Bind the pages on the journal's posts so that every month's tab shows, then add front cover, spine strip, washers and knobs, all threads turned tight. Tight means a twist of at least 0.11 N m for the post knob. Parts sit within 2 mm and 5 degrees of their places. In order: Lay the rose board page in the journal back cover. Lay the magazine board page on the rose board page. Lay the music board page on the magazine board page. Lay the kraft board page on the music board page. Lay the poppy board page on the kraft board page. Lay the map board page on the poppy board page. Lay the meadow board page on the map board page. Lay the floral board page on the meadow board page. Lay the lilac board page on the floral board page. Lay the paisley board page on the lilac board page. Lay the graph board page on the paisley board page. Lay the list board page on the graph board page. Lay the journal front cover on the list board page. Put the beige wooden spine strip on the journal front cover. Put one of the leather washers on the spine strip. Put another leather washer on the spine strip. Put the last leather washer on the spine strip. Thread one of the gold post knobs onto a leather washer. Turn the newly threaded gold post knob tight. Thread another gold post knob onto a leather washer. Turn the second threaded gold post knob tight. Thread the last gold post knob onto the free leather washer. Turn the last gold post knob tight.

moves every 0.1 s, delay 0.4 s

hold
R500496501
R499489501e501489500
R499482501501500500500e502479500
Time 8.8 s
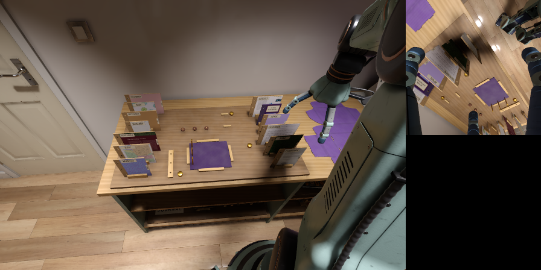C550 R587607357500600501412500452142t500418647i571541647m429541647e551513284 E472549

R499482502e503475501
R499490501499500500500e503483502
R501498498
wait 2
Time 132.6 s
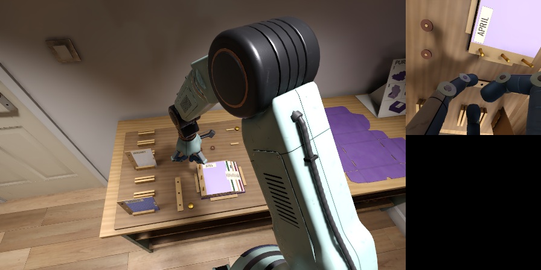C552 R487663345502600501489501401010t500499647i516510608m483510608e518534300 E491552

R468483466512496506500
R470485468512495507500
R472488469512495507500
R476490471511495508500
R479494474511494509500
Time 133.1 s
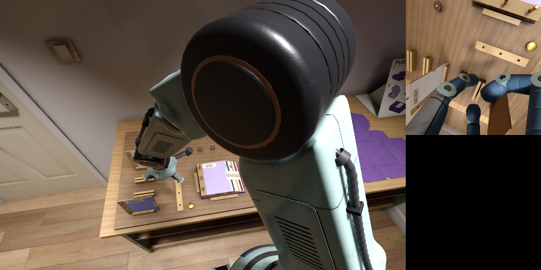C552 R467653327494595529495529404010t500499647i516510608m483510608e514524280 E491552

R483499478511494509500
R489508486508496507500
R495514494504498504500
R498511499501499502500
hold
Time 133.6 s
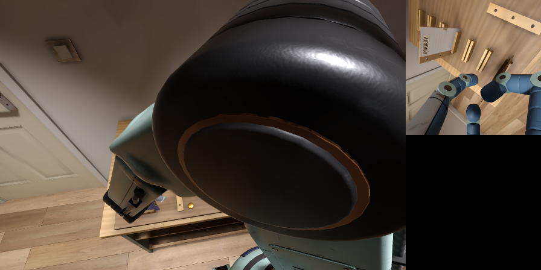C552 R453647311478585548498549413010t500499647i516510608m483510608e511520267 E491552

hold
R501500500
hold
Rt500502498
Rt500489502
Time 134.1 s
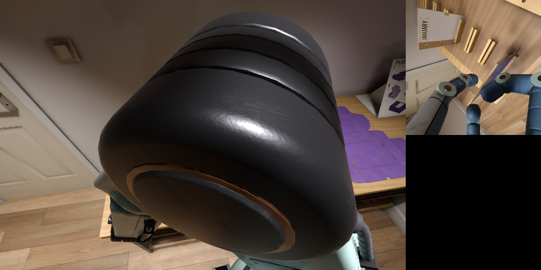C552 R449651307470579553498555417010t500499647i516510608m483510608e506523266 E491552

Rt500485503
Rt500486503
Rt500486502
Rt500486501
Rt500488500
Rt500495499
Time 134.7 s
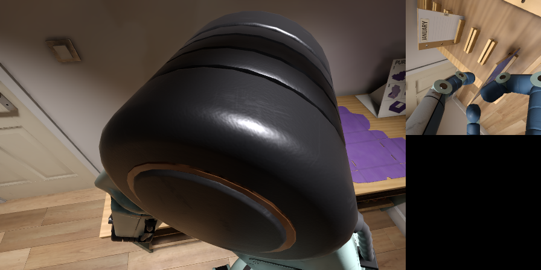C552 R449651307470579553498555417015t500491648i516510608m483510608e506523266 E491552

Rt500500498
Rt500503498
Rt500504498
Rt500504497
Rt500504497
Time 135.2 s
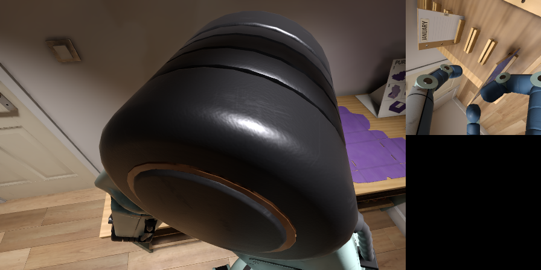C552 R449651307470579553498555417027t500473649i516510608m483510608e506523266 E491552

R500502500t500504497
R500513500t500504497
R500524501t500504497
R499525503t500504497
R499518505t500502498
R500510504
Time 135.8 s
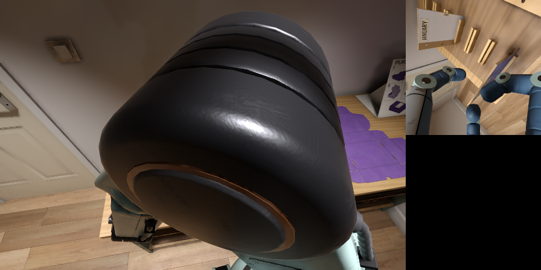C552 R449651307470579553498555417023t500479645i516510608m483510608e505523266 E491552

hold
Rt500499501
hold
Rt500510501
Rt500521493
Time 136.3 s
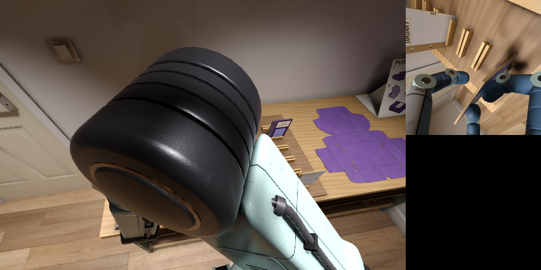C552 R449661308470579553498555417020t500484641i516510608m483510608e498530270 E491552

Rt500525486
Rt500524483
Rt500518484
Rt500520480
R500500499t500520480
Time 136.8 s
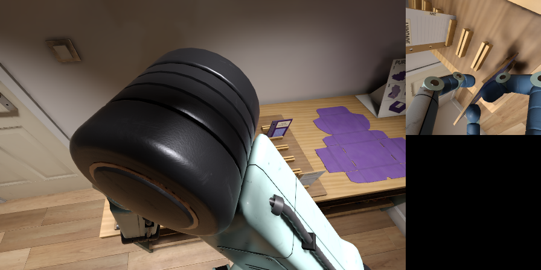C552 R449661308470579553498555417010t500499638i516510608m483510608e498530270 E491552

Rt500520480
Rt500520479
Rt500520479
Ri500496500
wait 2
R500496499506502501500
R500490501513504502500
R500485501517504502500
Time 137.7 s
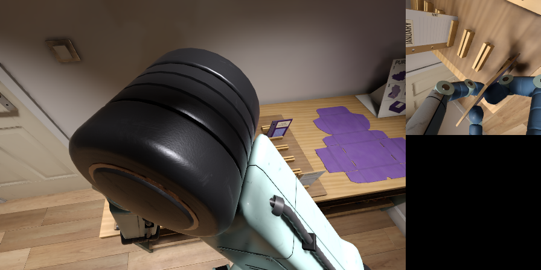C552 R449661309470579554498556417020t500512633i516514608m483514607e497530269 E491552

R501482501517504502500
R501482501514505502500
R502484502510505500500
R504488505500505496500
R506491509490506493500
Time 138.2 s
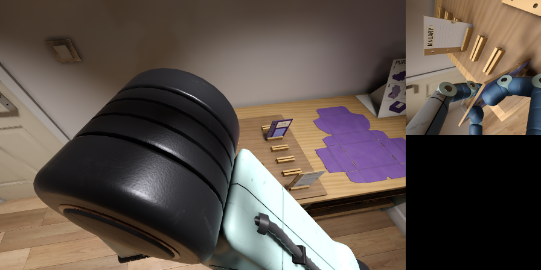C552 R449656310471565570492571430021t500515631i515512606m484513606e494531266 E491552

R510495513485505492500
R513498514483504493500
R516501516483504493500
R519503518483504493500
R522505520483504494500
